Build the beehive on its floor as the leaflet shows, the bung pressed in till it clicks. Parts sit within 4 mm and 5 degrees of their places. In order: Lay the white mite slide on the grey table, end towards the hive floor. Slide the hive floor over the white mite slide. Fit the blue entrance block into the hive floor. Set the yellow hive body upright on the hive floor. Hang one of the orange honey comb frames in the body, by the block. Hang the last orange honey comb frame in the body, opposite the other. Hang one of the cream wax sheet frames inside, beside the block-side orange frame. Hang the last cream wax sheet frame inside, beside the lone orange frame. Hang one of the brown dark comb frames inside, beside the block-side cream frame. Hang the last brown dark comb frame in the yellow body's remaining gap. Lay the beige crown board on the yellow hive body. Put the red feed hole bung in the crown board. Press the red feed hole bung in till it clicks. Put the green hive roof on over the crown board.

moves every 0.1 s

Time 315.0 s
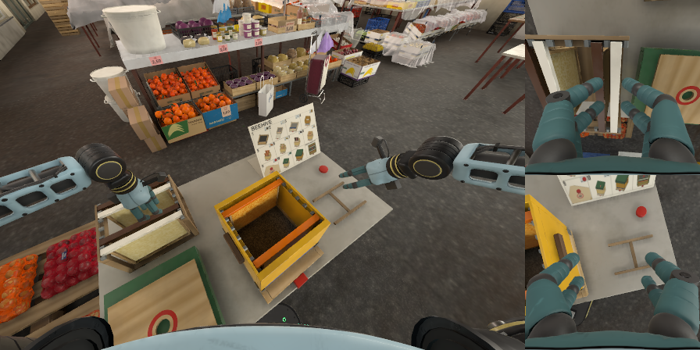C551 R582613342482586548593500536084t519450631i519550631m481550631r481450631e627532256 L416626319497600505557506418024t519520631i519480631m481480631r481520631e380557251 E500550

L454520466495500497500
L468527476496500498500
L481528485
L492521493
hold
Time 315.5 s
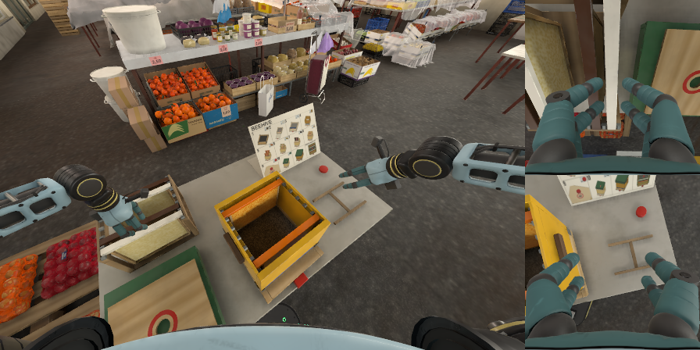C551 R582613343482586548593500536084t519450631i519550631m481550631r481450631e627532256 L404636309500600500556500417024t519520631i519480631m481480631r481520631e378557241 E500550

hold
hold
hold
hold
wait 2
L501500500
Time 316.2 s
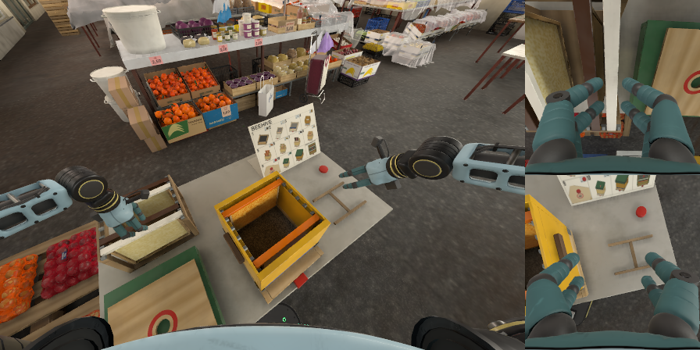C551 R582613342482586548593500536084t519450631i519550631m481550631r481450631e627532256 L404637309500600500556500417024t519520631i519480631m481480631r481520631e378557241 E500550

L502500500
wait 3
L500499499
hold
hold
L500508499
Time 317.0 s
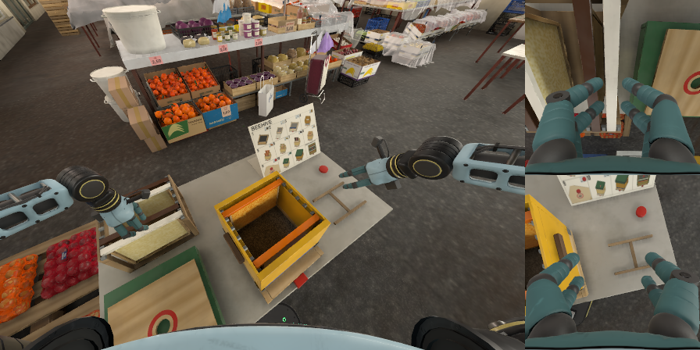C551 R582613342482586548593500536084t519450631i519550631m481550631r481450631e627532256 L404637309500600500556500417024t519520631i519480631m481480631r481520631e378557242 E500550

L500516499
L500524499
L499526499
L500524499
L500519499
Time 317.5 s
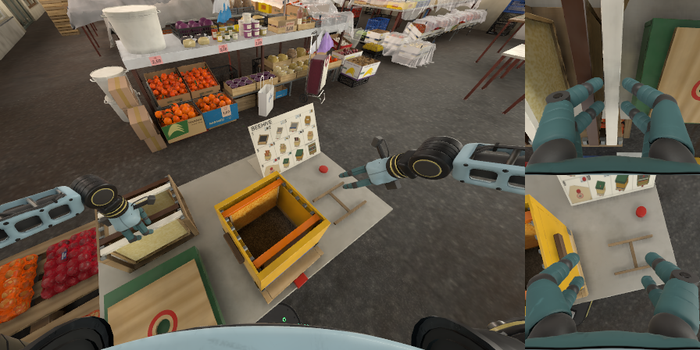C551 R582613342482586548593500536084t519450631i519550631m481550631r481450631e627532256 L404646309500600499556499417024t519520631i519480631m481480631r481520631e378559244 E500550

L500512499
L500506499
Lm500499501
Lt500496500m500503501r500495500
Lt500490497i500513495m500513496r500486495
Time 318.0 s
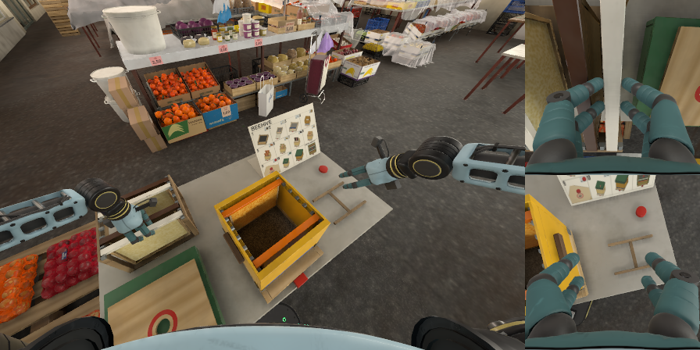C551 R582613343482586548593500536084t519450631i519550631m481550631r481450631e626532257 L404648310500600500556500417020t519518631i519482631m481482631r481518631e378559246 E500550

Lt500478490i500532483m500531483r500467483
Lt500472484i500541472m500540472r500460472
Li500540474
Lt500473484i500541471m500540471r500460471
Lt500472483i500543469m500542469r500458469
Lt500471482i500543467m500543467r500458468
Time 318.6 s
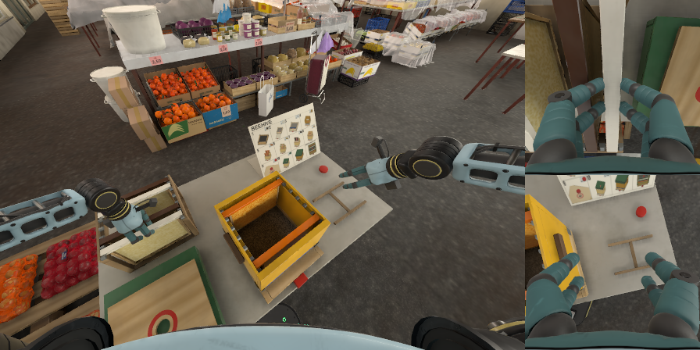C551 R582613342482586548593500536084t519450631i519550631m481550631r481450631e627532256 L404648309500600500556500417015t519515629i519484630m481484630r481515630e379559245 E500550

Li500544466m500543466r500457467
Lr500457466
hold
Lt500470482i500544465m500544465
hold
L500498499
L500488499
L500476499
L501458499
L501444499
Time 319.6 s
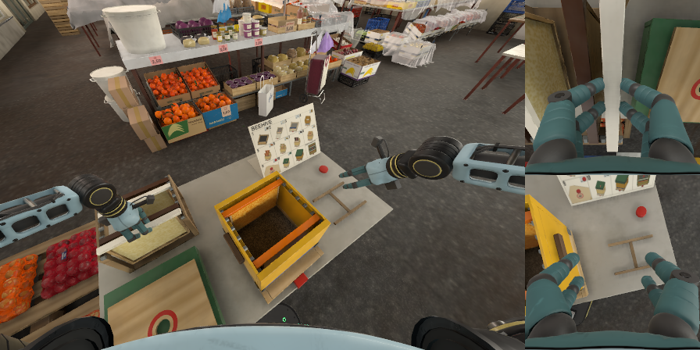C551 R582613342482586548593500536084t519450631i519550631m481550631r481450631e627532256 L404642309500600500556500417015t519515629i519484630m481484630r481515630e378558243 E500550

L501433499
L500428499
L500426499
L500425499
L502425499
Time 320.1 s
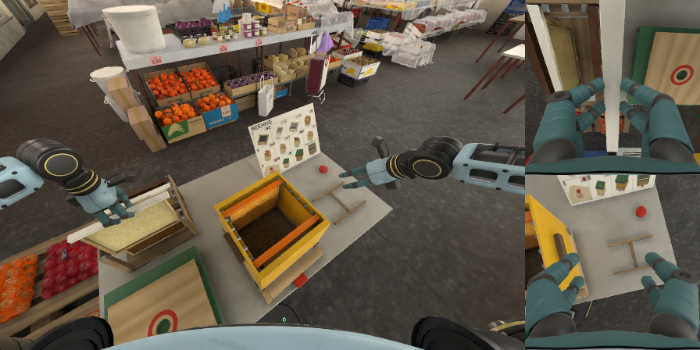C551 R582613343482586548593500536084t519450631i519550631m481550631r481450631e627532256 L404614310500600501556500417015t519515629i519484630m481485630r481515630e378555237 E500550

L507428501
L523440507
L540455514e506492539
L556473520e509491550
L565486523e514490556
